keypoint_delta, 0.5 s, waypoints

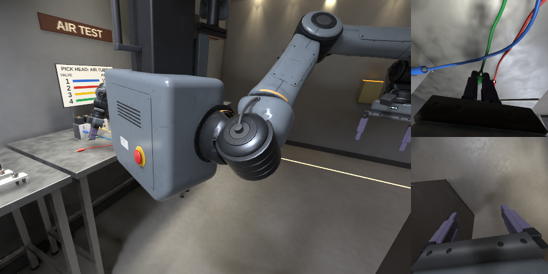R 561 173 537, 0 100 0, -68 0 73, 94. L -635 416 1002, -27 93 -24, 67 1 -74, 14. Base. Camera 470, 2 35 94, 100 -7 0

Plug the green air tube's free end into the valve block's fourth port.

R500500500 L511437539470499530500500517 B500500500
